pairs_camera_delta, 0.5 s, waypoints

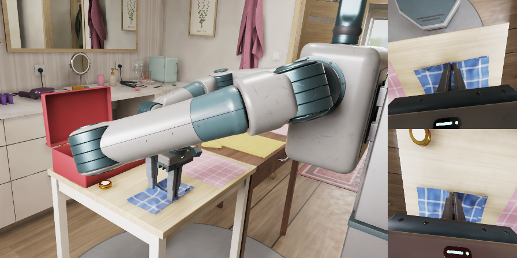R -145 194 1061, -2 96 27, 59 -20 78, 2. L -72 224 1016, -11 94 33, -59 20 -78, 9. Base. Camera 534, 7 -95 -30

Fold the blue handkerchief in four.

R: position x=+0 y=-4 z=-2 rotation rx=+0.1 ry=+0.7 rz=-0.5 grip=-2 | L: position x=+1 y=-5 z=-2 rotation rx=-0.1 ry=+0.3 rz=+0.2 grip=-4 | base forward=+0 left=+0 turn_left=+0.0
